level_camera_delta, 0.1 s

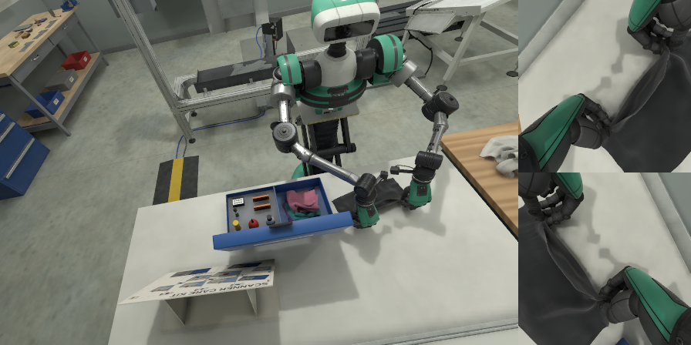R 268 897 436, -26 91 33, 55 42 -73, 0, tips 15 40 123, 21 52 125, 4 51 124, -13 49 122, -28 50 109. L 457 894 499, -1 92 40, -1 -40 92, 0, tips 15 -43 122, 21 -57 125, 4 -56 124, -13 -53 122, -28 -55 109. Base. Camera 1781, -11 78 61, 99 14 0

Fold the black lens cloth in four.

R502500499496500498532t500480501i500520501m500520501r498528502l500523501 L500500497496500500535t500524502i500482501m500484501r500481500l499481501 B500500500
